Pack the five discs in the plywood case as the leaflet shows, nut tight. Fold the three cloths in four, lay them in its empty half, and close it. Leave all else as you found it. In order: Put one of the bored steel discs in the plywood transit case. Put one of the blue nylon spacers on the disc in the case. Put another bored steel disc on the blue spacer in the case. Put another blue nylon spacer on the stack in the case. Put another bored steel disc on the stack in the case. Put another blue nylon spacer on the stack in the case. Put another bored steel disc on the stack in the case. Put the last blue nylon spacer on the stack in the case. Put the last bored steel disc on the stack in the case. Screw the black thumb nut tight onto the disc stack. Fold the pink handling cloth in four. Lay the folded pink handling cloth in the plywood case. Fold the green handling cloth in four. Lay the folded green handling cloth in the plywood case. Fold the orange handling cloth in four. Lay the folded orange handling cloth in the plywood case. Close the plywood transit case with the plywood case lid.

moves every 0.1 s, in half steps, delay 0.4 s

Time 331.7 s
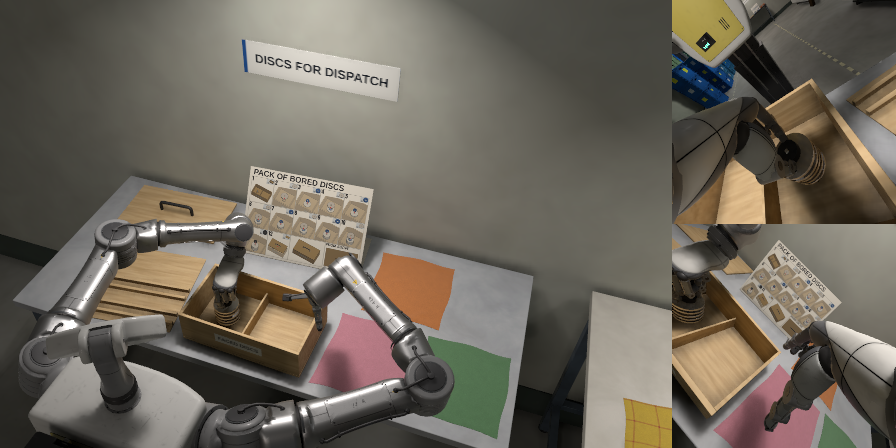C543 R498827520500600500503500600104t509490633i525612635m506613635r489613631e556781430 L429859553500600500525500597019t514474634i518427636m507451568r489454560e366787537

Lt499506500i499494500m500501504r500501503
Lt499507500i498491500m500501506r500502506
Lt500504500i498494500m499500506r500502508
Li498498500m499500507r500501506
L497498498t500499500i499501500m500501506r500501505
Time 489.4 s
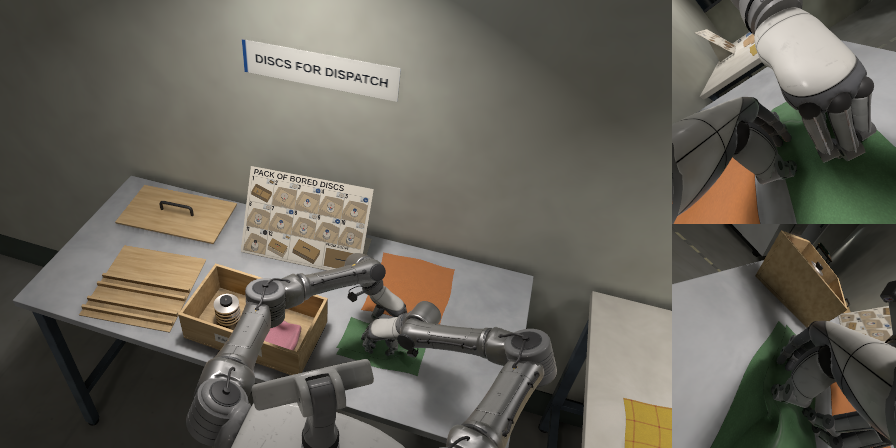C543 R544881525503599511405499533029t515528634i525575635m506572635r488573631e618790455 L551881543497599488406501533028t515473634i525429635m507428635r489427631e465808507

Rt501504500i500496500m500495500r500495500 L498504496t501495500r500505500
Rt501504500i500496500m500495500r500495500 Lt501495500i500504500m500504500r500505500
Rt501504500i500496500m500495500r500495500 Lt501494500i500504501m500504501r500506500
Rt501504500i500496500m500495500r500495500 L498502499t501494500r500506500
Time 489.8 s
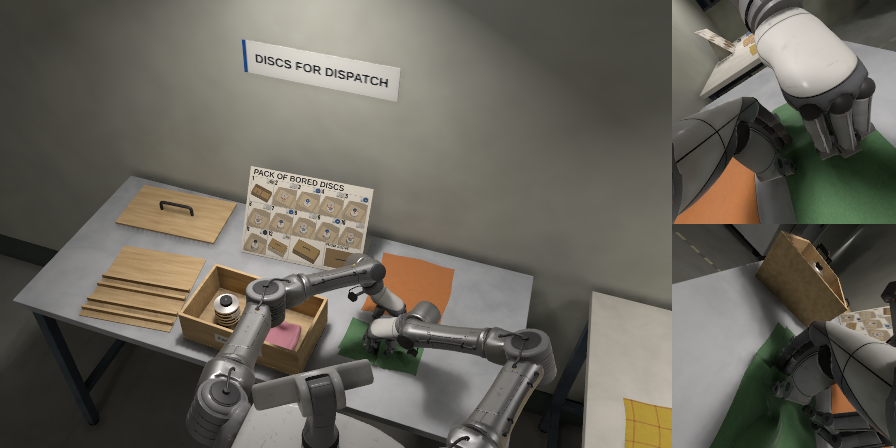C543 R544881525503599511405499533021t515532634i525571635m506566635r489566631e618790455 L551881543496599488406500533022t515471634i525433635m507431635r489434632e465808507

R502506497t501505500i500496500m500495500r500495500 L498504499t501493500i500505500m500504501r500506500
Rt501505500i500496500m500494500r500495500 Lt501493499i500507499m500505500r500506500
Rt501506500i500496500m500494499r500494500 Lt501493499i500507499m500505500r500506500
R499506497t501506499i500496500m500494499r500494500 L497504498t501493500i500506500m499500500
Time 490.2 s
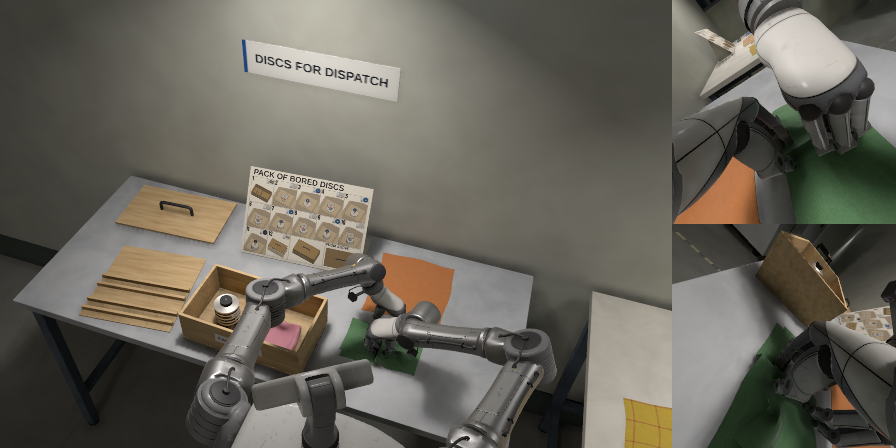C543 R544881525503599511405499533011t516536634i525566635m506560636r489560632e618790455 L551881543496599488406500533014t516466635i525437636m507435635r489441632e465808507

Rt501503499i500496500m500494499 Li500505500
Ri500495500 Lt501494500i500505499m500498500
R500504496i500495500 Lt501496499i499503499m500501500r500499500
Ri500495500m500499499 Lt502485495i497509497m500505499r500500499
